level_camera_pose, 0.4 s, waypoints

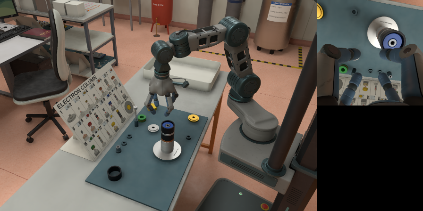R 14 675 894, 0 100 0, -86 0 -51, 58, tips 0 -39 157, 39 0 156, 0 38 157, -38 0 157. Camera 890, 0 59 80, 100 0 0
R504669473500600500414500449058t500500500i500500500m500500500r500500500

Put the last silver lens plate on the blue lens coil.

R496682491500600500414500449063t500498500i502500501m500503500r497500500
